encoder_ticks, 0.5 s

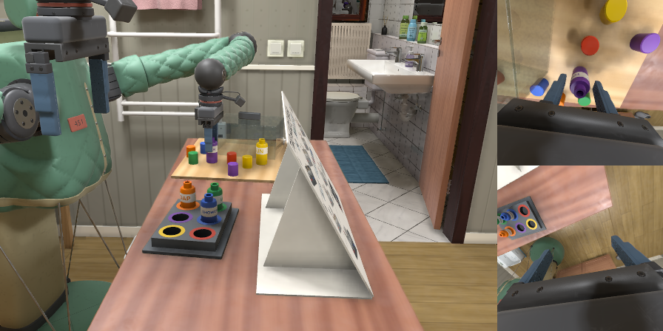R joints 11 113 6 99 116 -102 11, 557 -684 317, 0 0 -100, 0 -100 0, 110. L joints 105 36 -95 130 102 -85 93, 535 29 61, 0 0 -100, 0 -100 0, 50. Torso joints 468. Camera 882 -1206 453, -18 93 -34, 98 19 1
2168,3337,2118,3172,3366,885,2170,110,3244,2460,970,3524,3205,1076,3102,50,468

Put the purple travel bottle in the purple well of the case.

2168,3337,2118,3172,3366,885,2170,110,3249,2456,977,3518,3214,1072,3102,28,468
